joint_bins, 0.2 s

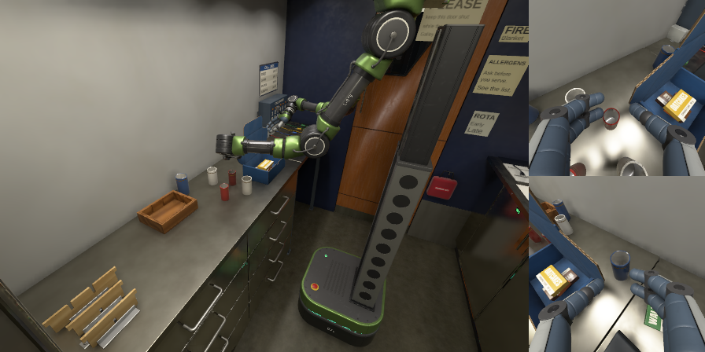R joints 19 21 69 60 -106 17, 646 -214 1061, 58 53 -62, 68 -73 0, 35, tips 0 -27 146, 12 26 146, -12 26 147. L joints 18 20 70 61 -105 18, 644 208 1062, 58 -53 -62, -68 -74 0, 34, tips 0 26 145, 12 -26 147, -12 -25 146. Torso joints 839. Base. Camera 36 1093 1580, 38 -77 -51, -89 -45 2

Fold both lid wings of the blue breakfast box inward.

127 128 128 128 127 128 72 128 128 128 128 128 128 128 128 128 127 127 130 128 129 129 73 128 128 128 128 128 128 128 128 128 128 128 128 128
